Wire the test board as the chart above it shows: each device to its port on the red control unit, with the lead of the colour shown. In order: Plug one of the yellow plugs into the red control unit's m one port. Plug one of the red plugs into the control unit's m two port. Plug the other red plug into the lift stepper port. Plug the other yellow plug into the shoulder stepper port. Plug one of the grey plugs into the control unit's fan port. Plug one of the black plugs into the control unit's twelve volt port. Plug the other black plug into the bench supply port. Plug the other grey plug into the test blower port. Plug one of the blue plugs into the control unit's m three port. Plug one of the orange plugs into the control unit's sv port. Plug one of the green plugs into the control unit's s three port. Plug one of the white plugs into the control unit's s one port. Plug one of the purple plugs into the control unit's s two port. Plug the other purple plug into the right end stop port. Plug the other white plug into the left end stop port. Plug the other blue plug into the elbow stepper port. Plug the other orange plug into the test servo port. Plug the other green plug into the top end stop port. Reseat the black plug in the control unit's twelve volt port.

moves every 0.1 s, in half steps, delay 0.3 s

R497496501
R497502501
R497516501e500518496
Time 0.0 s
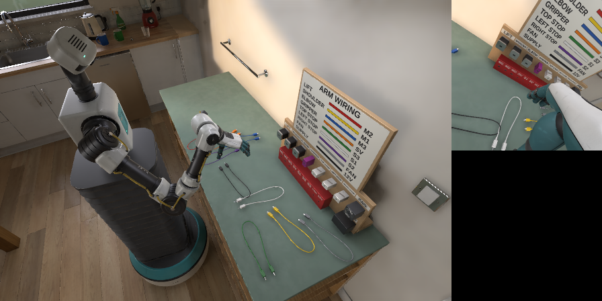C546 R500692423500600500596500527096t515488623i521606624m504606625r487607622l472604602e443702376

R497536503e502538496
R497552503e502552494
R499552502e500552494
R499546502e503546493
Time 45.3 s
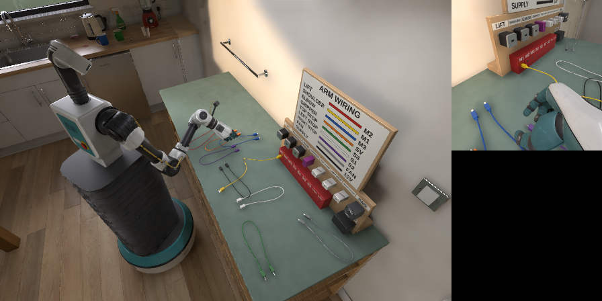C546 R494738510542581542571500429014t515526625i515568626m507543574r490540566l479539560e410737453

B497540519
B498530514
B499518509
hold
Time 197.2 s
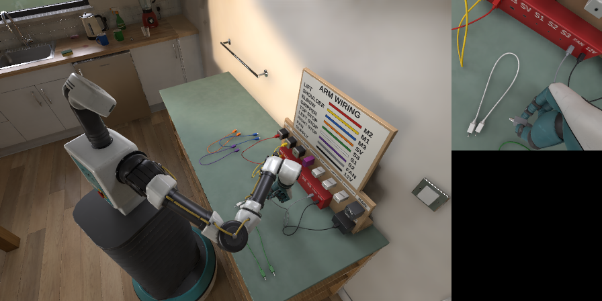C546 R542735393438578495576562517001t518536624i517558626m507545563r490543556l478542551e496693333

R545498460486554477500t501515495i503485494
R548496459487554475500
R548496459488554473500
R546492459488554471500t501516495i502483494
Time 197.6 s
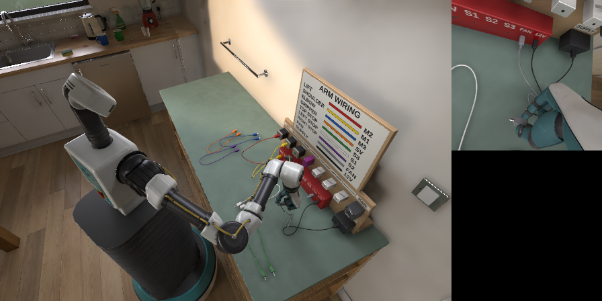C546 R551736386448585506584552482001t517535625i517558626m507545563r490543556l478542551e495690330

R546488459492552468500t501519493i502480492
R545480456492552466500t501517494i502482493
R545472456493552465500t501515495i503485494
R544468458496550464500
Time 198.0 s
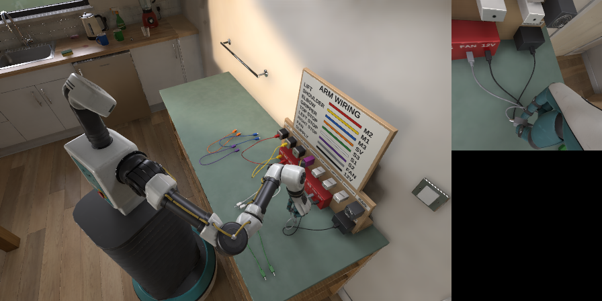C546 R562735377470594514578533447001t517535625i517558626m507545563r490543556l478542551e495689329

R540468462498544464500t501516494i503484493
R523476475499528478500t501515495i503485494
R506490492499512491500
R498496499499502497500
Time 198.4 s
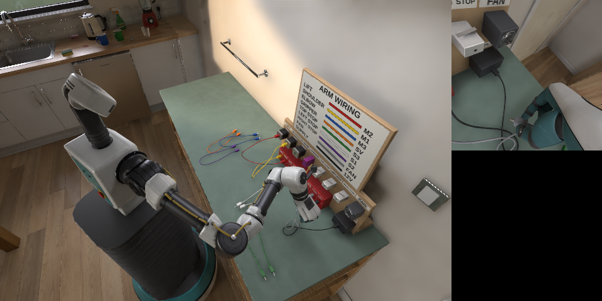C546 R574730367504599516557511418001t517535625i516558625m507545563r490543556l478542551e495686327

hold
hold
R513482484500518485500
R530466469501534468500
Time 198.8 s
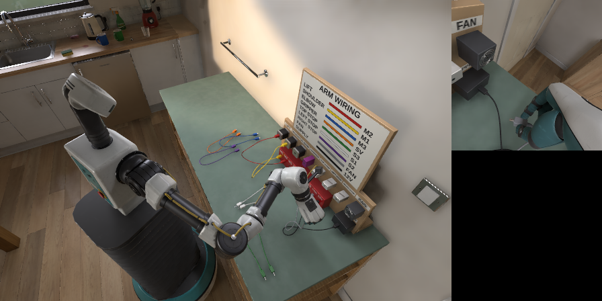C546 R575729366509599515553508415001t517535625i517558625m507545563r490543556l478542551e495687327

R541462465500540459500
R542466472501536461500
R543482486501526472500t501516495i501483494
R540494497500516480500t502519493i502480492
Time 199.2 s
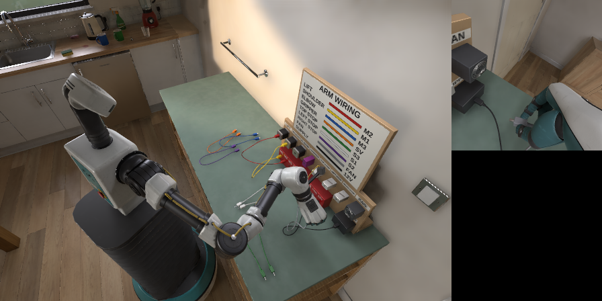C546 R580724361525596512540501408001t517535625i517558625m507545563r490543556l478542551e495689328

R529504508499508491500t502522491i503478490
R518504510t502525489i505475488
R506500507t502528488i505472486
R499498502t502520492i502479491
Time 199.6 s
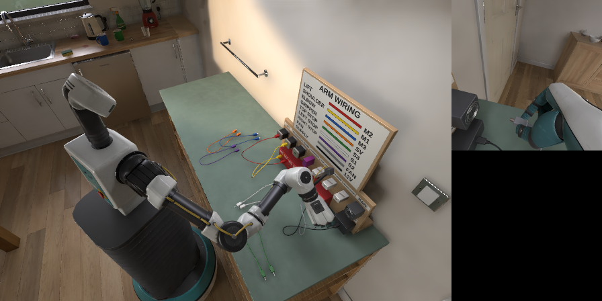C546 R590722358543590507524496403001t517535625i516557626m507545563r490543556l478542551e495701341

Rt501514495i502486494m500501499r500501499
hold
Rr500501500
R501496503501498498500i502485495
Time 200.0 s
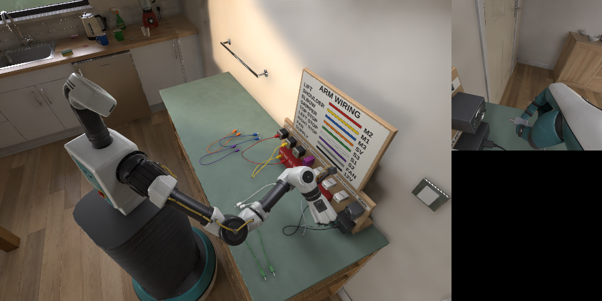C546 R592722359543590506523496403001t517535624i516557625m507545563r490543556l478542551e496702344

R508496506499496497500
R519498510499494497500
R532500516499492497500
R537498520499490497500
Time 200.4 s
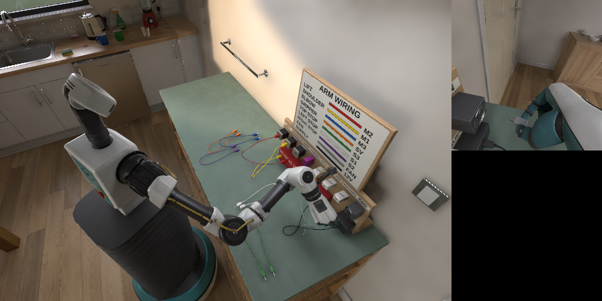C546 R593722360544590507524496403001t517535624i516558625m507546562r490543556l478542551e496703345

R536500522497490497500t501516495i503483493m500499501
R528498516t501519494i504480492
R519498510499496497500t501522492i504477490
R511494505t501521492i503479491
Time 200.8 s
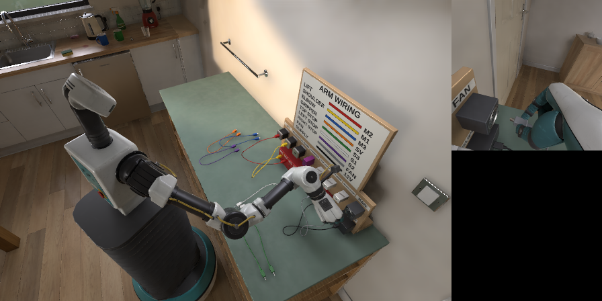C546 R601723363545589509531494405001t517535624i516558626m507545562r490544556l478542551e498704355

R505496504t501514495i499485494
R503494503
R503496503t504514495
R502496501t505518494i502482493
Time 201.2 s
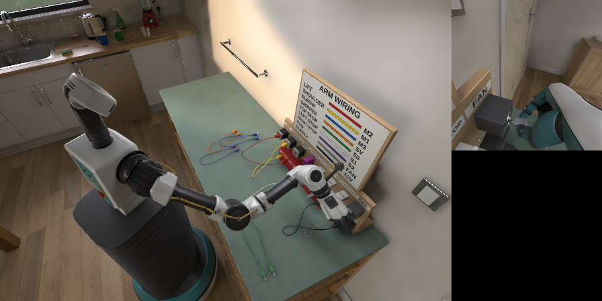C546 R604723365545589509532493406000t515536624i519558626m507545563r490544556l478542551e499703360

Rt506521492i504480491
Rt506524491i504477490
Rt507527489i504474487
Rt509528488i498471484
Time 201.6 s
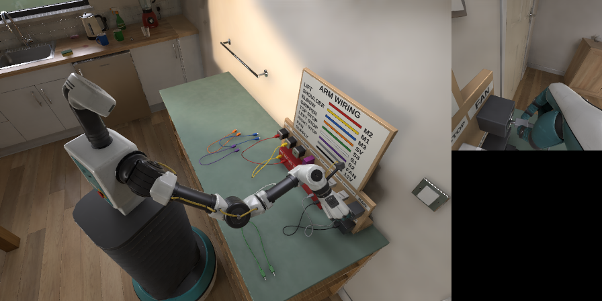C546 R605723365545589509532493406001t514535624i516557626m507545563r490544556l478542551e499703361

Rt510521492i500477489
Rt510514495i502486495m500501499
Rt509518493i502484493
R496496498t509523491i503479491
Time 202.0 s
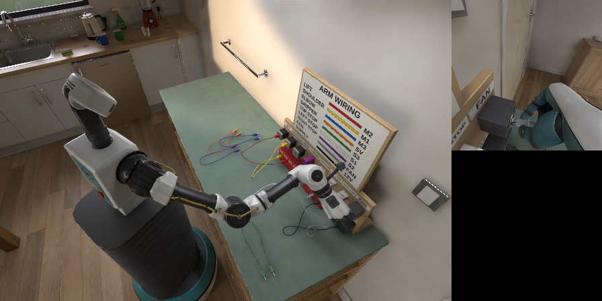C546 R605723365545589509532493406000t513536624i517557625m507545563r490544556l478542551e499703362

R491496496t507526489i505477489m500500501
R487496495t504523491i504479491
R487494495t501521492i504480492
R488494497t498514495i502487495
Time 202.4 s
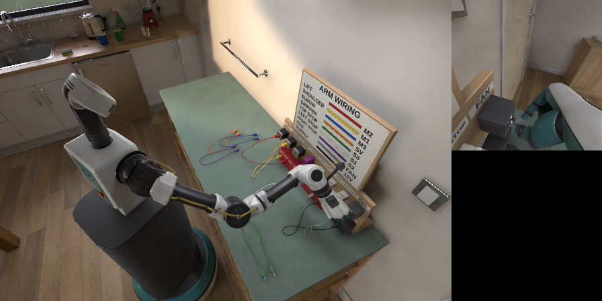C546 R605723365545589509532493406001t519535625i516557625m507546562r490544556l478542551e499703360

R490496498i501485494
hold
hold
hold
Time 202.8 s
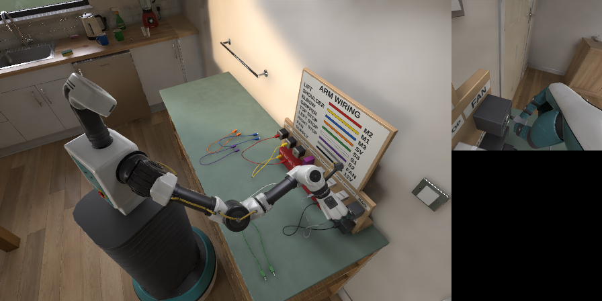C546 R603723364545589509532493406001t519536624i516558626m507545563r490544556l478542551e498704358

hold
hold
R496494498
hold
Rt499514496
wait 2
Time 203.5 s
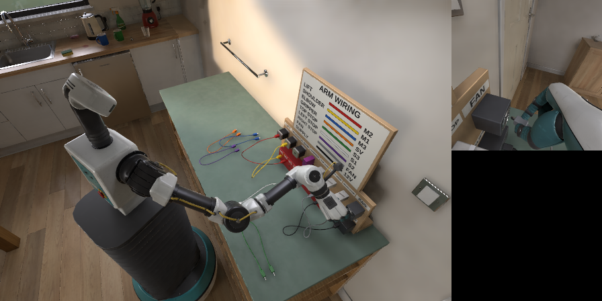C546 R603723364545589509532493406001t519535624i516558625m507545563r490544556l478542551e498704357

hold
Rt500516495
hold
hold
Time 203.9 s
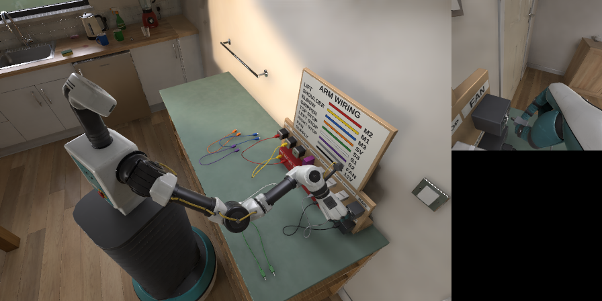C546 R603723364545589509532493406001t518535625i516557625m507545563r490544556l478542551e498704357

hold
R496496498503496499500
R497498497504488495500
R499498493505482493500
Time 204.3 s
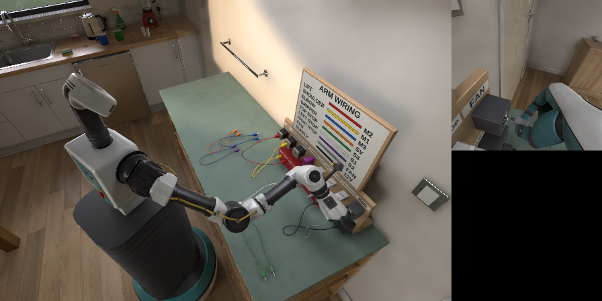C546 R603723364545589509532493406001t518535625i516558625m507545563r490544556l478542551e498704357

R500498496508478492500
R503496499507482494500t499517494i503483494
R504496502
R507496505t500515494i503484494
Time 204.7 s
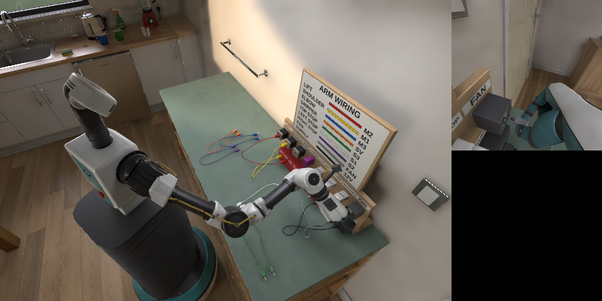C546 R603724364547587516540495409001t518535625i516558625m507545563r490544556l478542551e496703347

R506498507t501515495
R504498506
R502496501
Rt501517494i502483493
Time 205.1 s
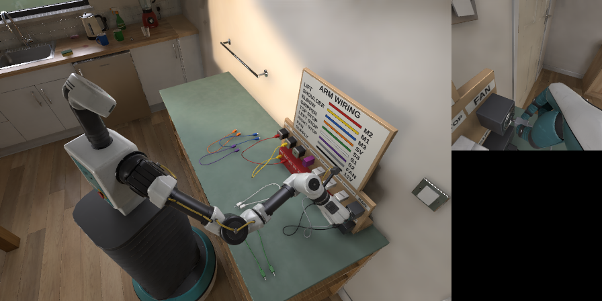C546 R605724364547586521546496411001t516535625i516558626m507545563r490544556l478542551e497702347

Rt502520492i503480491
Rt502519493i503482492
Rt502517494i503483493
Rt503520493i504480492
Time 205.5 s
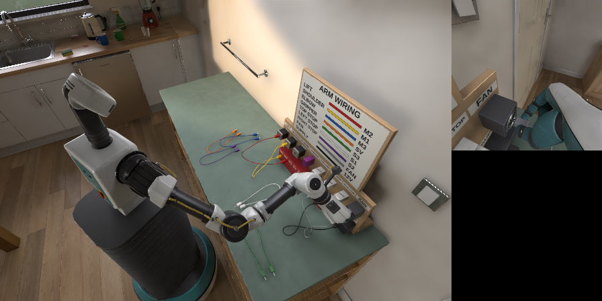C546 R605723364548586520546496411001t516535625i516557625m507545563r490544556l478542551e497702348

R498496504t503525490i505476489
R503496508t503527488i504472486
R506498511500498500500t503529487i502469483
R506498511t505531486i506468483
R508498512
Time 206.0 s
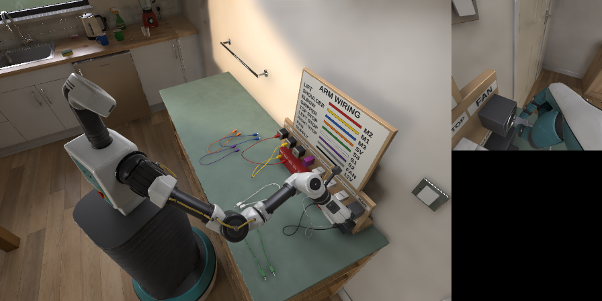C546 R605723364548586520545496411000t516536624i518558626m507545563r490544556l478542551e497702349

R510498513
R510500513
R507500514
R505500513
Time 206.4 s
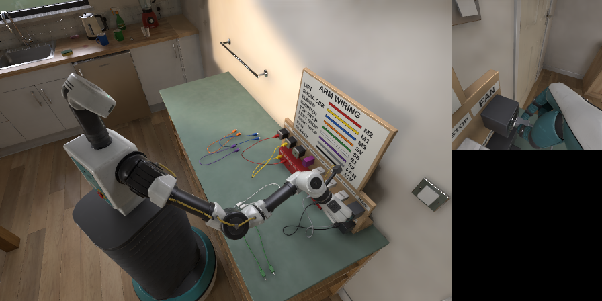C546 R607723365547586520546496411000t514536624i516558625m507545563r490544556l478542551e498703352

hold
Rt507530486
R504500510
hold
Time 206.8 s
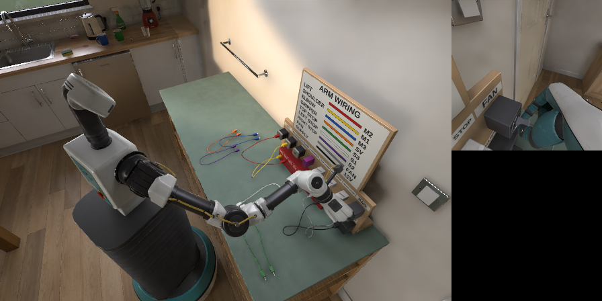C546 R607723366547586520545496411000t514537624i516558625m507545563r490544556l478542551e498703354

hold
R501500509t504519493i504480492
R497500507t501503499i501496499
R497500507t499498500i499502500
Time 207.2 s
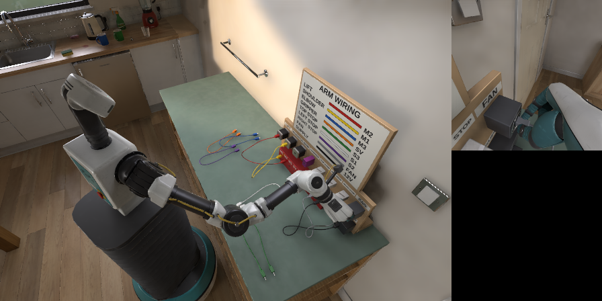C546 R607723366547586520545496411000t515537624i516558625m507545563r490544556l478542551e498703354

R499498508t498496500i497503500
R498498506t499491500i498506499m500500502r500499501l500499501
Ri499506499m500501504r500500503
Ri499505499m500499505r500499505l501498505
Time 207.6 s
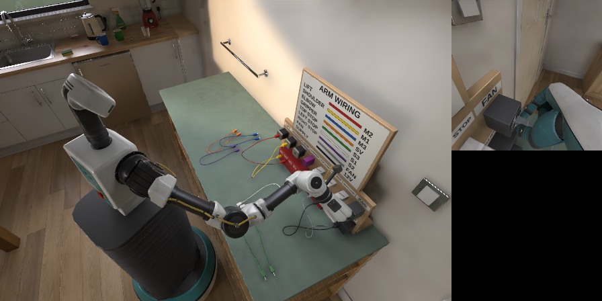C546 R607724366547586520546496411004t515535624i516562626m507545563r490544556l478542551e498703352

Ri499502500m499498508r500498507l501499504
Ri500499500m499497505l501499506
R496496498m500500502r500499502
Rm500500502r500500502l500499504
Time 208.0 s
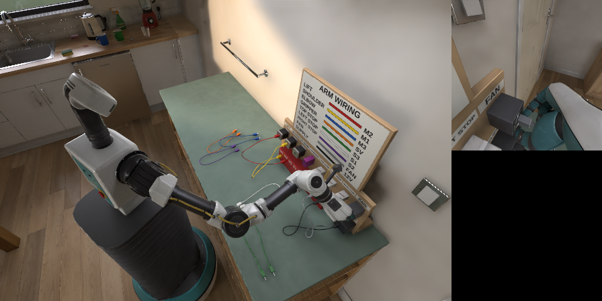C546 R607724367547586521546496411014t515527624i515568625m507545567r490543560l478540554e498703352

R496494498t500499500i500501500r500500502l500500502
R494492498i500501500m500500502l500500501
R490484498m500500502r500499501
R486474496
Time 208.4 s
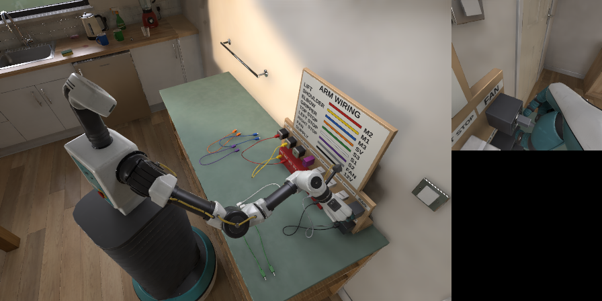C546 R607724367547586521546496411013t515527624i515567625m506543572r490541564l478539559e498703352

R479462493i500499500
R468450489
R453448498
R440454514
